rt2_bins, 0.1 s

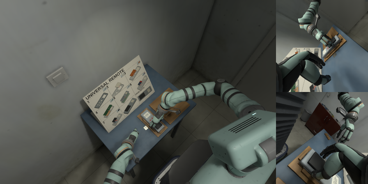R 402 -54 47, 0 0 -100, 1 100 0, 50, tips 12 8 104, 17 70 105, 3 70 105. L 430 113 87, 29 -10 -95, -31 93 -19, 30, tips 12 -17 104, 18 -61 106, 4 -60 105. Base. Camera 165 281 1126, 39 -32 -86, -68 -73 -3

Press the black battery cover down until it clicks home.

0 128 125 136 130 125 128 97 128 128 128 128 128 128 128 128 128 128 128 128 128 128 128 159 128 128 128 128 128 128 128 128 128 128 128 128
